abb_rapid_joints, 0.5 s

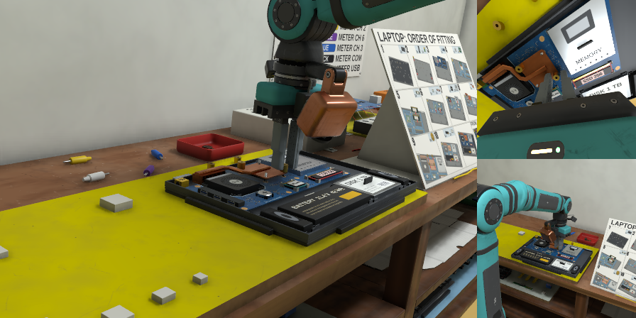R joints 16 -5 116 0 69 -163, 566 -147 855, 0 0 -100, -55 -84 0, 18. Camera 317 675 1086, 36 -90 -27, -91 -39 10
MoveAbsJ [16.3,-4.7,115.9,0.2,68.7,-163.3], vmax, fine, tool0;
g_MoveTo 17.6;

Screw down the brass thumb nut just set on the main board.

MoveAbsJ [16.3,-4.7,115.9,0.2,68.7,-155.7], vmax, fine, tool0;
g_MoveTo 0.0;
